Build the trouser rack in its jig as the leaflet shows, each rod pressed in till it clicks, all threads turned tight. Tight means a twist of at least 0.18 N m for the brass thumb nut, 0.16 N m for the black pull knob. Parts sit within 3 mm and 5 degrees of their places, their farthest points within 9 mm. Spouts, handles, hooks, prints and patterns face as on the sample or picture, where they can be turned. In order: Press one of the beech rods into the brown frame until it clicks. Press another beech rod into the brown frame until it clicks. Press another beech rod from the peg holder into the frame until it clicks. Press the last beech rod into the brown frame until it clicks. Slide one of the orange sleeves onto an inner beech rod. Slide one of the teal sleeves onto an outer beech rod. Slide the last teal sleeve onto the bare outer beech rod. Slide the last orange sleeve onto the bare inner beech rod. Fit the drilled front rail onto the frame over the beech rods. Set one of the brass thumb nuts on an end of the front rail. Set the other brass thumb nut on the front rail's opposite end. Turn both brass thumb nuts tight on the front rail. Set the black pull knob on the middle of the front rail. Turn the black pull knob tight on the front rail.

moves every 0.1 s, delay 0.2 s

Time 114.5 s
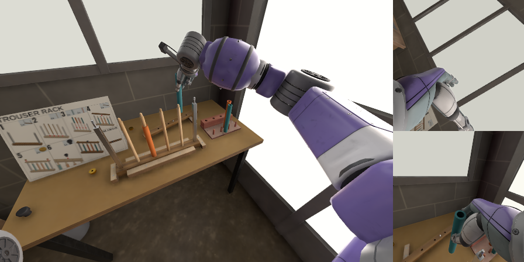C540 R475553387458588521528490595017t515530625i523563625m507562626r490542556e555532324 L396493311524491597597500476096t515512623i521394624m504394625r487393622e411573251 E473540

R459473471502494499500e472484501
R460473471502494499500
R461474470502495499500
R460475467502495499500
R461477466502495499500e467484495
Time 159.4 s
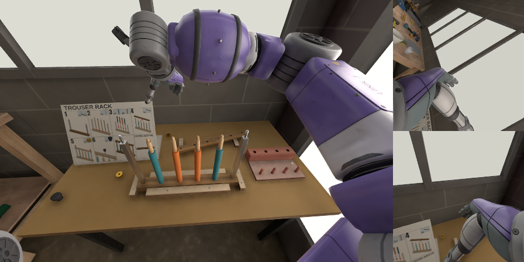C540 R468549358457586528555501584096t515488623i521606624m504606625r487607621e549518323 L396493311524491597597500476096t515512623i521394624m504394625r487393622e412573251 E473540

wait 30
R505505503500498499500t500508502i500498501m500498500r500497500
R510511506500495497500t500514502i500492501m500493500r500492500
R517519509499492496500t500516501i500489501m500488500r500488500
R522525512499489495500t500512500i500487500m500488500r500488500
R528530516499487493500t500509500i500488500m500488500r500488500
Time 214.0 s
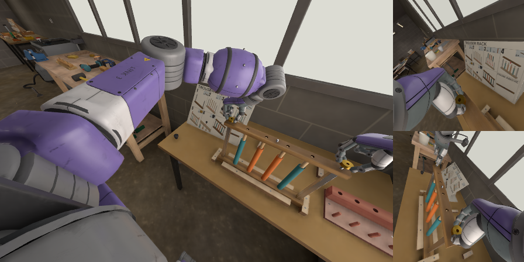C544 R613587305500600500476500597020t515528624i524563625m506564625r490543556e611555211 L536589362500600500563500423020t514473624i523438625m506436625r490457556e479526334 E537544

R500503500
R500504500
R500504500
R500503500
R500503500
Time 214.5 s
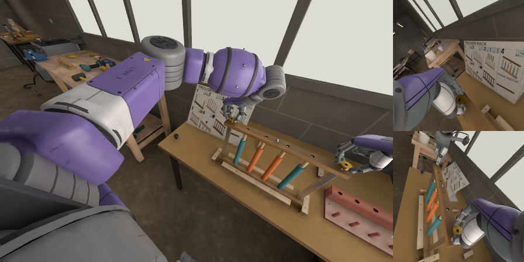C544 R613588305500600500476500597020t515529624i523563625m506564625r490543556e611555211 L536589362500600500563500423020t514473624i523438625m506436625r490457556e479526334 E537544

hold
R500500500
hold
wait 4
R499500499500511500500t501512497m500492497 L500500500500511500500t502488498m500504499
R499501499500524500500t500506499i499498500m500496499 L500501500500525500500t501495499i500504499m500502499
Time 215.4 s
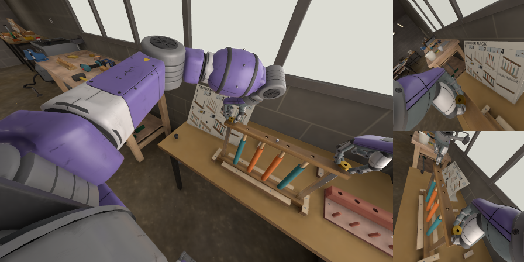C544 R613589305500600500476500597020t515529624i523563625m506564625r490543556e611555211 L536589362500600500563500423020t514473624i523438625m506436625r490457556e479526334 E537544

R499502499500539500500t500499500i500501500m500499500e499506493 L500501500500539500500t500500499i500499500m500501500
R499502500499550500500m500499500 L500501500500549500500t500499500i499500500m500501500
R499502500499555500500m500499500 L500501500500554500500t500499500i500501500m500501500e451495504
R499501500500557500500t501501500i500499500 L499501500499556500500i500501500m500500499
R500501500500558499500 L499501500499557500500m500500499e451500498
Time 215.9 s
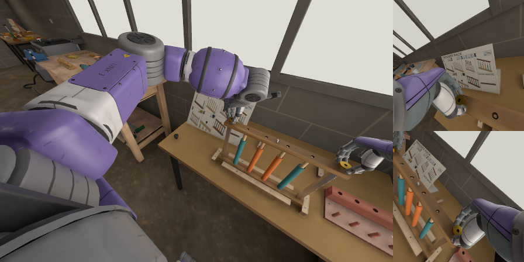C544 R613589305499600499535501594023t514527624i524564625m506566626r490543556e610557209 L536589362499600500508500400023t515474624i523437625m506436625r490457556e467525336 E537544

R500500501500556499500m500498499 L499500500500556499500t499497499
R500500501499549499500 L499500501500548499500m500500501e471499496
R499501500499541500500 L499500501499540499500
R499500500499537500500m500497499e490491532 L499500502499536500500t499499500m501499501r500502507
R498501501499536500500t500502500i499498500e500463527 L499500502500535500500t500494499i500504499m500501499r500503509
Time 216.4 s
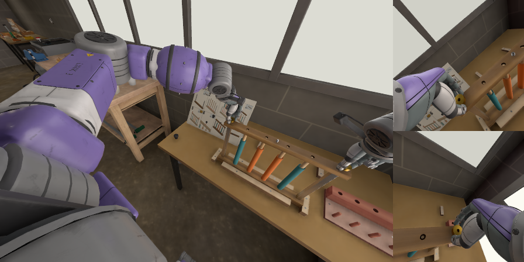C544 R613589305500600500597500526023t515527624i524564626m506566625r490543556e605561225 L536589361499600500423500436023t516474624i523437626m506436625r490457556e445524335 E537544

R498501501499538500500i499498499m500496499e503445527 L499500502500536499500t500490498i500506498m500504498r500501505
R499501500499538500500t500500499m500496499e498446528 L500500502499537499500t500490498r500499498e505522502
R499500500499536500500t500495500i499503499m500500499e492458527 L499500502499536500500t500496499i499503499m500501500r500499497
R499500500499532500500t500494499m500501498e489470524 L499500502499532500500t500501500i499499500m500499500r500501500
R499499500500516500500t500496500i500503499m500502499e494477512 L500499501499515500500t499503500i499499500m500498500r500501501
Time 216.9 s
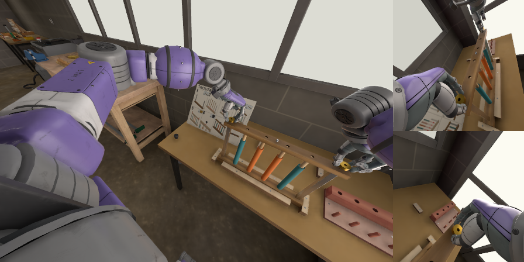C544 R613589306500600500592500462023t515528624i524565625m506567625r490543556e603544240 L536589362500600501400500496021t517472624i524438625m506436625r490459561e444528335 E537544

R499498500500493500500m500502500 L500500501499492500500t499503500i500499500m500498500
R499498499500474501500i500501500 L499500500500473500500t499503500i500498500m500497500
R500500499500465501500e516492474 L499500499500464500500t500503500i500498500m500497500
R501500499500461500500i500499501 L500500499499461500500t500501500
R500500500500459500500i500500501m500501501r500499503 L501500500499459500500t500499500i499499500e497493499
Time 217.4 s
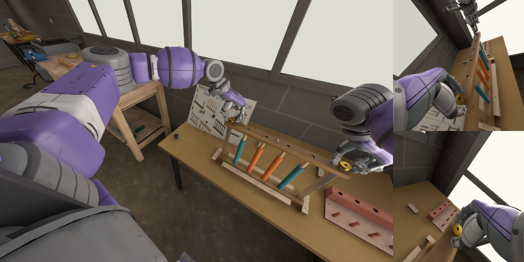C544 R612589305500600500593500464031t515523624i523569625m506569624r490543556e603534243 L536589362500600501400500492028t516476624i524433626m506432625r490460561e445531335 E537544

R500500500500458500500r500499505 L501500501500458500500
R500500500501457501500r500499505 L501499501501456500500m500499500
R500500499500452501500r500499505e513497458 L501500501501451500500t499500500i500497499r500500502
R501500499500447501500r500499504 L501500501500446500500r500500503
R501500500501446500500r500499504 L501500501500445500500i501498500r500500504
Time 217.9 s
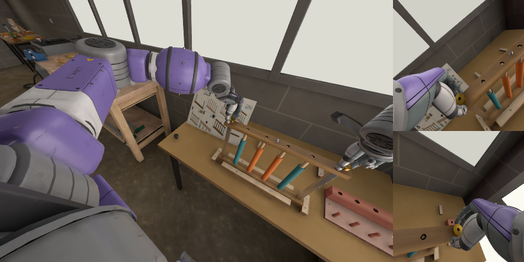C544 R612589305500600500593501538032t515523624i523570626m506570625r490542561e611531226 L536589362499600500432499427029t516476624i523432626m506431625r490460561e444527335 E537544

R501501500501447501500e505500467 L501500500501446500500e546499502
R501500500500451501500 L500500500501450500500
R502499500501456501500i501501500 L500500500500455501500
R501499501501460501500t500502501i501497500m500497500 L500501500499458501500t499498501i500503500m500502501e539504495
R501500501501464500500t500504501i500495500m500495500 L500501500500463501500t499496501i500505500m500504501
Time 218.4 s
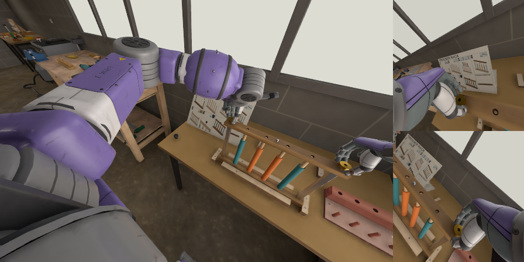C544 R612589305500600499525501597032t515523624i523570626m506570625r490540566e614531209 L536589362501600500518500402031t516476624i524430626m506430625r490460566e463527336 E537544

R501500501501472500500t500505500 L500500500500473501500t500499500i500501500m501500500
R500501500500493500500i500497499 L500501500500494501500t501494498i499502499m500502498
R500500500499516500500t501508498i500496499m500496499r500500499 L500500500500516500500t502489497i499505499m500504498r500500497
R499500499499532500500t500502500i500501500m501499500r500500501 L498500500500532500500t502483495i499508498m499507497e473493505
R498500499500538500500i500501500r500500501 L498500500500538500500t501483495r500500497
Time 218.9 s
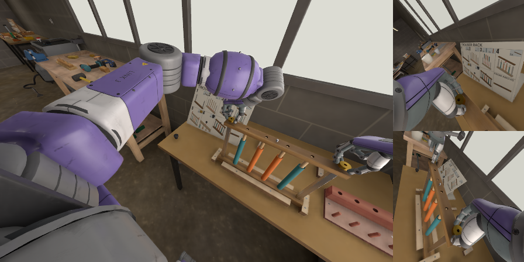C544 R612589305500600500487500599023t515527624i524564625m506566625r490540566e614533209 L536589362500600500555500416025t515473624i523433625m506433624r490460566e476529334 E537544

R499500500500542500500 L499500501500543500500t500482495i499506498m500506498r500500497
R499501500500546499500m500497499 L499500501500547500500t500483495i499506498
R499501501500552499500 L498500501500552500500r500500497e453497500
R500500501500554499500m499495499 L498500501500554500500r500499497
R500500500499556500500 L498500501499556500500t499483495
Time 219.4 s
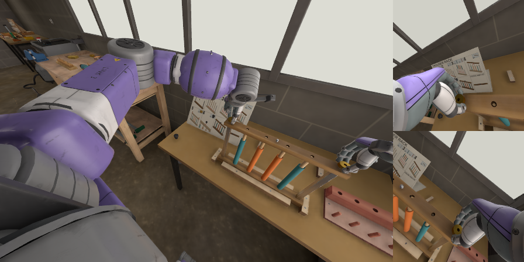C544 R612589305499600500564500577023t515529625i524566625m507568626r490540566e614531213 L536589362500600500476500403021t516472624i523436624m506435624r490460560e455527336 E537544

R499500500499551500500i499499500m499495498e488500543 L498500501499552500500r500499498e471498495
R499500500499545499500i499498500m500495498 L499500502500545499500
R499500500499542499500 L499500502500542499500r500499498
R499501500499541500500i500498500m500494498e484504536 L499500502500541499500
R498501500499540500500t499500499e483496534 L499499502500541499500
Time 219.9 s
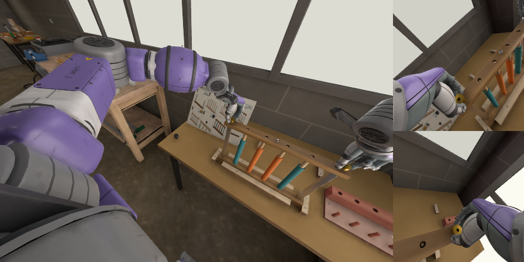C544 R613589306500600501600500508023t515528625i523566626m506567626r490540566e610531229 L536589361499600500414499449021t516471624i523436624m506435624r490458557e443526335 E537544

R498500500498538500500t499496499i500503500m500499498e482489532 L500499502500538499500t499490497i500504499m500504499e509518502
R498500500498534500500t499494499i500505500m500501498e482487528 L500500502500534499500t500498500i500501500m500501500r500500501
R498500500499526500500i500505500e485490521 L500499501500527498500t500501500i500499500m500499500
R499499500500514500500t500498501m500501500 L500499501500515499500t500501500i500499500m500498500
Rm500501500 Lt499502500i500498500m500498500
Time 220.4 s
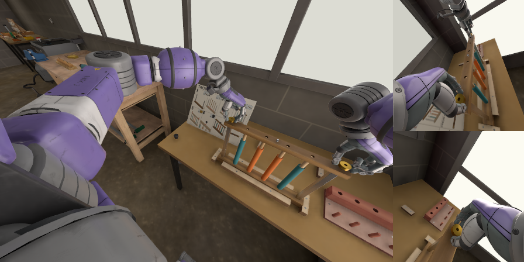C544 R612589305500600500583500445030t515524624i524569626m506568624r490540566e601529245 L536589361499600500401499513023t517472624i524435625m507434624r490458556e446533335 E537544

Ri500499500 L501500500500501500500
Ri500499500m500501501
Rm500501501 Lt500501500r500501501
R500500501500496500500m500501501e501495499 L500501500500496500500
R500500501500485500500e504487493 L499501500500485500500t499501500r500501502
